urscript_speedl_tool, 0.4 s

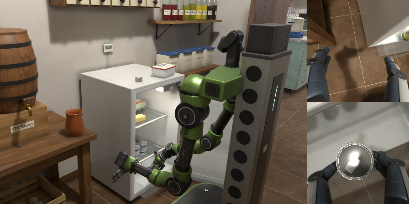R 59 1165 1776, -22 90 38, 86 0 51, 56, tips 0 -40 145, 12 33 147, -12 32 146. L -139 998 1441, -27 87 42, 84 0 54, 126, tips 0 75 145, 12 -74 147, -12 -74 147. Camera 1325, 1 33 94, 100 -4 0

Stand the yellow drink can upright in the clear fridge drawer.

speedl(in_tool([-0.005, 0.000, 0.012, 0.00, 0.00, 0.00]), a=5) # right
rq_move(171) # right
set_thumb([0.000, 0.000, 0.000]) # right
set_index([0.000, 0.000, 0.000]) # right
set_middle([0.000, 0.000, 0.000]) # right
speedl(in_tool([0.000, 0.000, 0.000, 0.00, 0.00, 0.00]), a=5) # left
rq_move(0) # left
set_thumb([0.000, 0.000, 0.000]) # left
set_index([0.000, 0.000, 0.000]) # left
set_middle([0.000, 0.000, 0.000]) # left
